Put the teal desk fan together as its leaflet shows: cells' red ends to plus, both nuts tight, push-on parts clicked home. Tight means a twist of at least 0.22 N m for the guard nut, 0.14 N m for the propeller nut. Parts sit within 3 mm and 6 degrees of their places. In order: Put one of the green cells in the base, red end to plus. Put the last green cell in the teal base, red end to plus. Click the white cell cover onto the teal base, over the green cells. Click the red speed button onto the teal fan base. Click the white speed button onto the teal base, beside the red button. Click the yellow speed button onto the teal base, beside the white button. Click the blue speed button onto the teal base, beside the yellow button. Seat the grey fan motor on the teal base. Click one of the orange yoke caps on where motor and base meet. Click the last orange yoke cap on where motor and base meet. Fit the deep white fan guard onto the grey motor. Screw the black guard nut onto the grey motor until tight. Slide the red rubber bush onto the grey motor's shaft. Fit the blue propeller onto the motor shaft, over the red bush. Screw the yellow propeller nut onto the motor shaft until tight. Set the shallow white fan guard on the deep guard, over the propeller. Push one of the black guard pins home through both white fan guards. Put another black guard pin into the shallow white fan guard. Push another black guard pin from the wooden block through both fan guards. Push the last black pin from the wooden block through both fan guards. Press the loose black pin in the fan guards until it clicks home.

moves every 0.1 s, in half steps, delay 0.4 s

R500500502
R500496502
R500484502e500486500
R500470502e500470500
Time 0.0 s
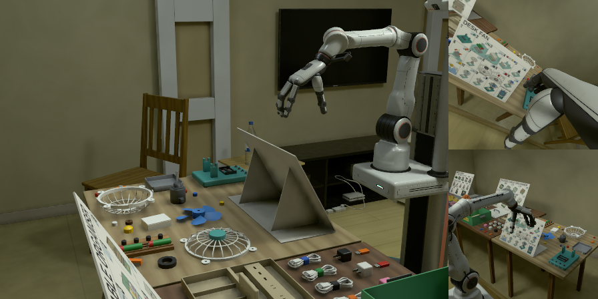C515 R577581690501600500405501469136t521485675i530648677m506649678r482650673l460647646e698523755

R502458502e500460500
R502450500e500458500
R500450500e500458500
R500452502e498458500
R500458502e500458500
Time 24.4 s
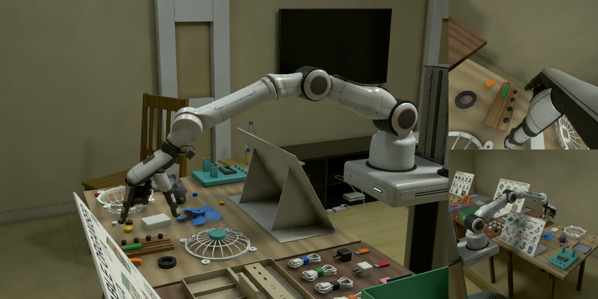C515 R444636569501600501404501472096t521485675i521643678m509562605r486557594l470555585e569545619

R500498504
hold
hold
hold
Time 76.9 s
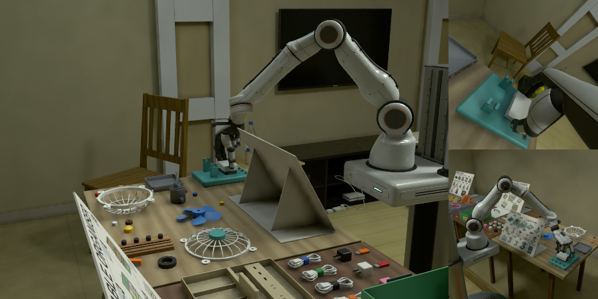C515 R503640721506600504461499592075t521519677i533615678m509615678r485561579l469560572e593509665

hold
hold
hold
R502502500
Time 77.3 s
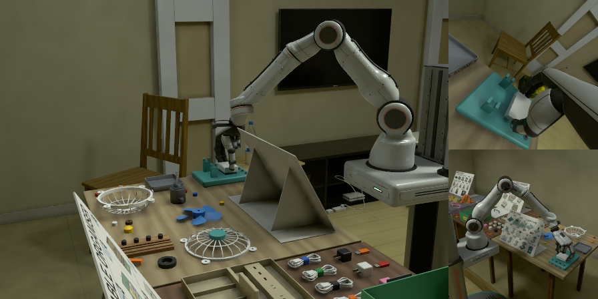C515 R503641721506600504461499592075t521519677i533615678m509615678r485561579l469560572e593510665

R502504500
R502506500
R502506500
hold
hold
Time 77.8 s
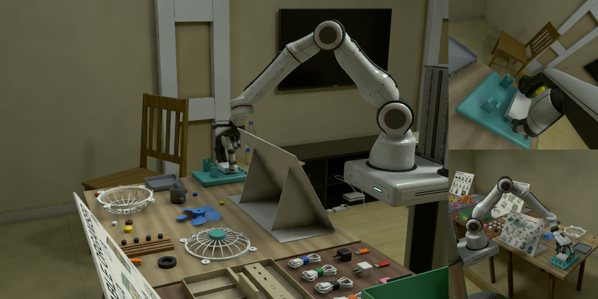C515 R503642721506600504461499592075t521519677i533615678m509615678r485561579l469560572e592510665

hold
R502500500
R502502500
R502504500
R502506500
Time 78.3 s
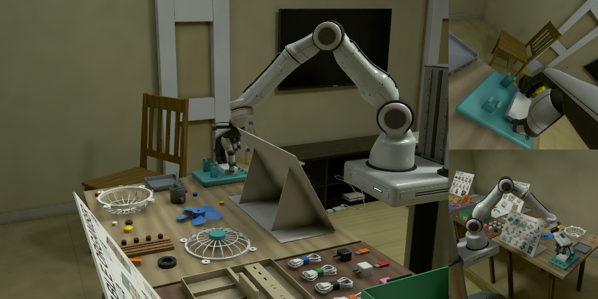C515 R503643721506600504461499592075t522519677i533615678m509615678r485561579l469560572e592510666

hold
hold
R504508498
R504510498
R504512500
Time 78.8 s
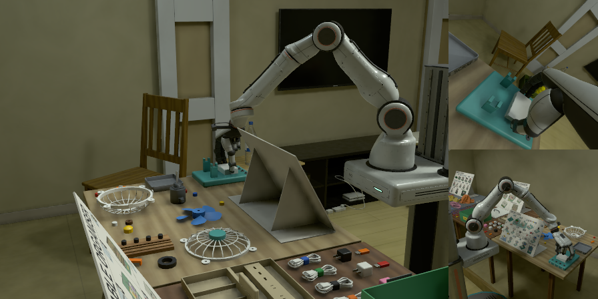C515 R503643721506600504461499592075t521519677i533615678m509615678r485561579l469560572e591511666

R504516500
R504518500
R504518498
hold
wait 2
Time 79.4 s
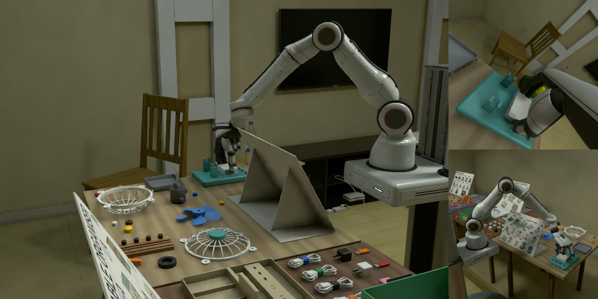C515 R503643721505600504461499592075t521519677i533614678m509614678r485561579l469560572e591511666

R504510500
R504504500
R504500500
R504494500
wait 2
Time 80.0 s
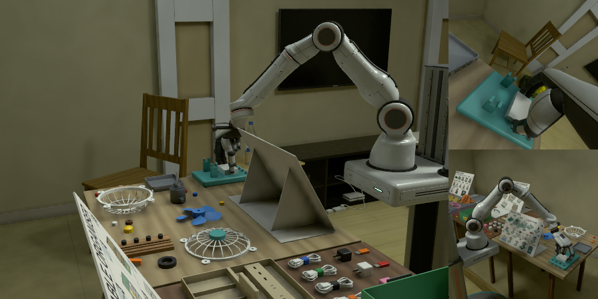C515 R503644721505600504461499592075t521518677i533614678m509614678r485561579l469560572e591511666

hold
hold
hold
R504494500
R504492500
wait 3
R502494500500500500500t501519498i499491499m500491498
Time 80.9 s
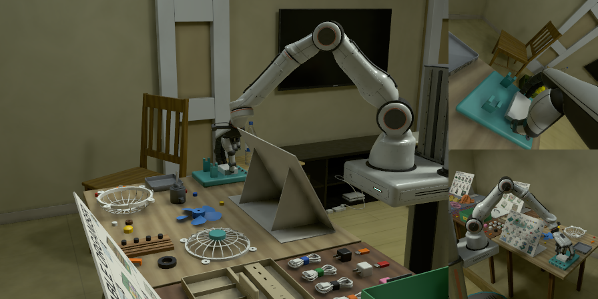C515 R503643721506600504461499592075t522519677i534614678m509615678r485561579l469560572e592511666

Rt499500500i500499500m500499500
Rt500499500i500501500m500501500
Rt500499500i500502500m500502500
Rt500499500i500502500m500502500
R502496498t500498500i500503500m500503500
Rt500493500i500506500m500506500r500497504l501497503
Rt500495500i500504500m499504500r501496505l500498504
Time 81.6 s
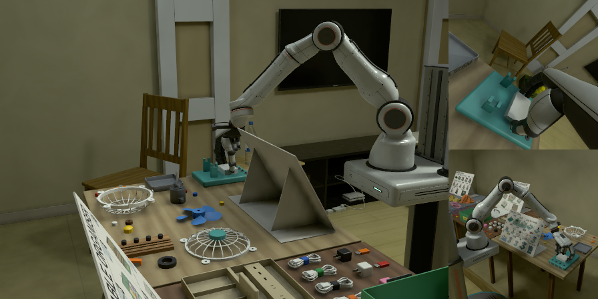C515 R503643721506600504461499592078t522516677i534616678m510616678r485561579l469560572e592510666

Rt499497500r500497510l501497508
Rt499501500l500499505
R502492498r500499505
R502480498t500501500r500500503l501500502
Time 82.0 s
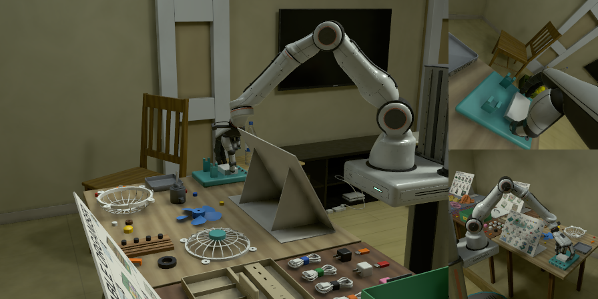C515 R503642721506600504461499592088t522511677i534621678m510621678r486559582l469558574e592510666

R502470498r500500503l501500502
R504468500r500500503l501500502
R504474500r500500502l500500503
hold
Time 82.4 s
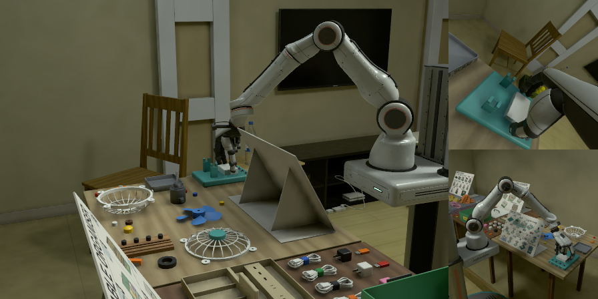C515 R503642721506600504461499592089t521511677i534622678m509621678r486557590l469556580e592510665

hold
Rl501499501
hold
Rt500499500i499502500m500499500
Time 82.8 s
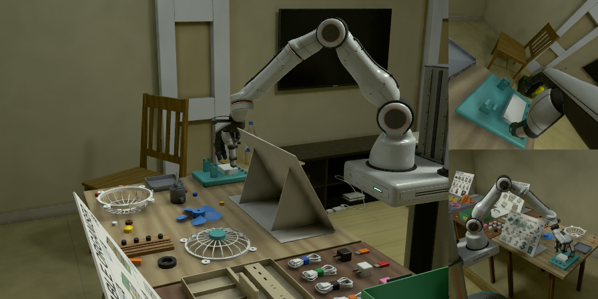C515 R503636721506600504461499592089t521511677i534622678m509621678r486557593l469556583e595508665

Rt500494501i497508501m499485497
Rt500484501i493518501m498453471
Rt500478499i491522498m499445444
Rt500481497i491516496m501462441
Rm502487464
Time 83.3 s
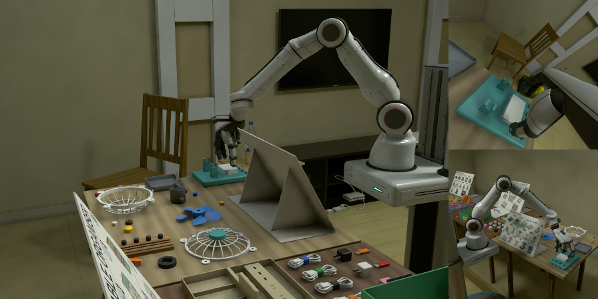C515 R503636721506600504461499592090t521511677i533623678m509621678r486557594l470555585e595508665

Rm501497487
Rm501500492
hold
hold
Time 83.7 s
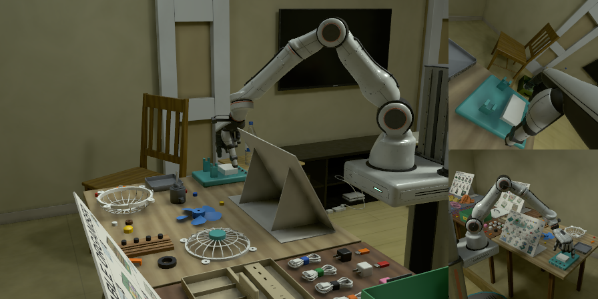C515 R503636721506600504461499592096t521487676i523647677m508562617r486557594l470555585e595508665

hold
hold
hold
hold
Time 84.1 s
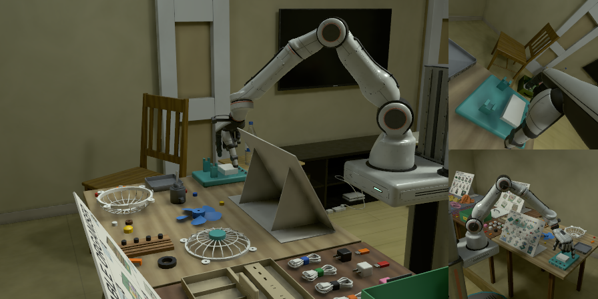C515 R503636721506600504461499592099t521485675i522648676m509562606r486557594l470555585e595508665

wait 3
R502488498
R502478498
R502472498
R502476500
R502486500
R502494500
hold
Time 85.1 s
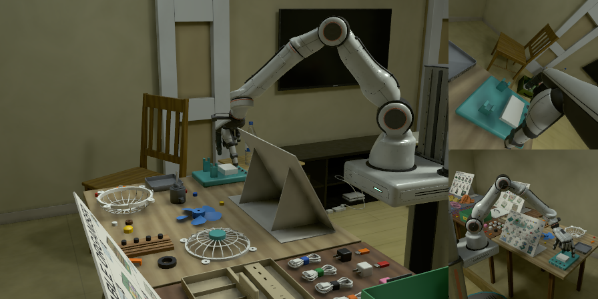C515 R503633721506600504461499592099t521485675i522648676m509562606r486557594l470555585e596507664

hold
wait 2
B500496500
B501487500
B502475500
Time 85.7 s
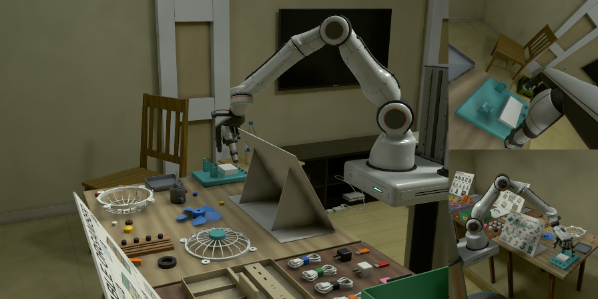C515 R503631721506600504461499592099t521485675i522648676m509562606r486557594l470555585e597506664

B503465500
B504456500
B504448500
B504442500
